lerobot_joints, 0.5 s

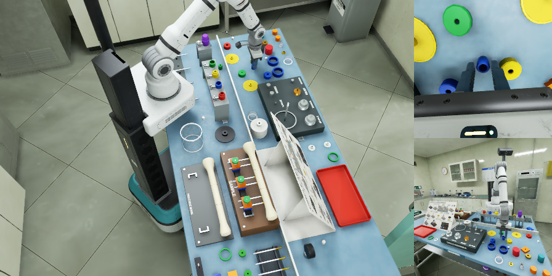R joints 11 48 105 0 26 20, 572 -98 30, 0 0 -100, 51 86 0, 28. Torso joints 614. Base. Camera -536 -1053 1466, 35 45 -82, 74 -67 -5
{"j1.pos": 10.9, "j2.pos": 48.2, "j3.pos": 105.5, "j4.pos": 0.0, "j5.pos": 26.4, "j6.pos": 19.8, "grip.pos": 25, "t1.pos": 613.9, "forward.pos": 0.0, "left.pos": 0.0, "turn_left.pos": 0.0}

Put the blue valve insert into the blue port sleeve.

{"j1.pos": 10.9, "j2.pos": 47.4, "j3.pos": 105.7, "j4.pos": 0.0, "j5.pos": 27.0, "j6.pos": 19.8, "grip.pos": 0, "t1.pos": 614.0, "forward.pos": 0.0, "left.pos": 0.0, "turn_left.pos": 0.0}
